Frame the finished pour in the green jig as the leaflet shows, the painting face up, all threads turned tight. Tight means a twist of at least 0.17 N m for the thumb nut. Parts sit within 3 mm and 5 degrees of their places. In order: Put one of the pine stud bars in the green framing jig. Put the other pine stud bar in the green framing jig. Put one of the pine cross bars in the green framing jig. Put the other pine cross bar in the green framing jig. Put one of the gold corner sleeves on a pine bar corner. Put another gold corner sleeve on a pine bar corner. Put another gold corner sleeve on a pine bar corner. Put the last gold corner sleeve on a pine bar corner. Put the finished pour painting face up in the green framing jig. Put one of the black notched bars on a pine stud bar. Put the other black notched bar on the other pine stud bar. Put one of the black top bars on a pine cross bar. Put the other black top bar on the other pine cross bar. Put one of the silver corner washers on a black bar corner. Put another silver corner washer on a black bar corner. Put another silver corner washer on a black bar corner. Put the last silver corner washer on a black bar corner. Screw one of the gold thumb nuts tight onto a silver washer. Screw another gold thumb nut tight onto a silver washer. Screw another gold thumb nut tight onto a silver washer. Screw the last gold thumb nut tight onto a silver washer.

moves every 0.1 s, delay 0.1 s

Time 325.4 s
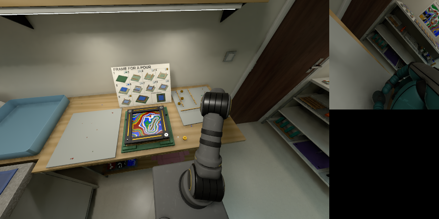C548 R602654379500600500599500514007t515524591i515552592m505536556e542563317 E491549

hold
hold
R500483500500498500500
R499465500500496500500
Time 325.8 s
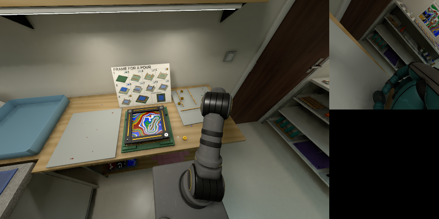C548 R602653379500600500599500514008t515524591i515552592m505537555e542562317 E491549

R492445497500494500500
R481437493500491500500
R461446486500489500500
R442463479499488500500
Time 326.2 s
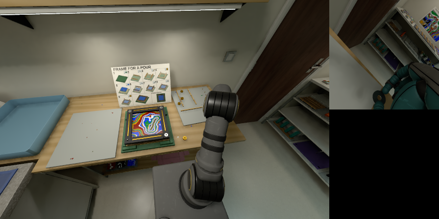C548 R599637378500600501598500521008t515524591i515552592m505537555e540553306 E491549

R428481473499487500500
R421493471499486500500m500500499
R419499470500485500500i500495498
R418501470499485500500
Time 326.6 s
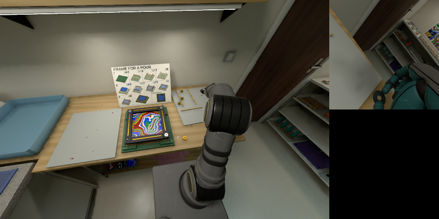C548 R577629370500600500593499536008t515524591i515552592m505537555e534545289 E491549

R418501470499484501500
R418501470499484501500
R418501469499483501500
R418502469499483500500
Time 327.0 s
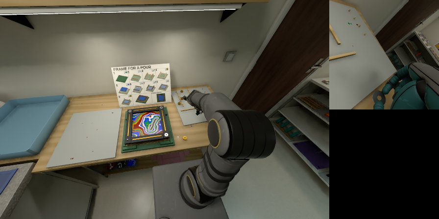C548 R553630362500600500587500550008t515524591i515552592m505537554e533543279 E491549

R418501470500483500500
R418502470500483500500
R418501470499483501500
R418501470499483501500
